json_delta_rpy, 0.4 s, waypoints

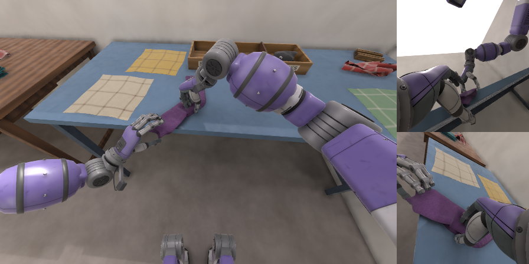R 572 26 19, -4 -5 -100, 67 74 -6, 31, tips 15 24 124, 21 70 126, 4 70 126, -13 70 121. L 471 139 -3, 63 -70 -34, -23 26 -94, 83, tips 15 2 125, 21 -96 126, 4 -97 125, -13 -97 122. Base. Head 0 54. Camera 196 0 374, 59 0 -81, 0 -100 0

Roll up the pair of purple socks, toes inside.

{"right": {"position": {"x": -0.5, "y": -0.5, "z": -2.3}, "rotation": {"roll": -0.1, "pitch": 0.1, "yaw": 0.0}, "grip": 0.34, "thumb": {"thumb_x": 0.1, "thumb_y": -0.2, "thumb_z": 0.0}, "index": {"index_x": -0.2, "index_y": 1.0, "index_z": -0.1}, "middle": {"middle_x": -0.1, "middle_y": 1.0, "middle_z": 0.5}, "ring": {"ring_x": 0.0, "ring_y": -0.4, "ring_z": 0.1}}, "left": {"position": {"x": 10.9, "y": -14.3, "z": 3.0}, "rotation": {"roll": 0.2, "pitch": 0.6, "yaw": 0.1}, "grip": 0.74, "thumb": {"thumb_x": 0.1, "thumb_y": -5.2, "thumb_z": 0.1}, "index": {"index_x": 0.0, "index_y": 5.4, "index_z": 0.0}, "middle": {"middle_x": 0.0, "middle_y": 5.2, "middle_z": 0.0}, "ring": {"ring_x": 0.0, "ring_y": 4.6, "ring_z": 0.0}}, "base": {"forward": 0.4, "left": 0.0, "turn_left": 0.0}, "head": {"pan": -0.1, "tilt": 0.0}}
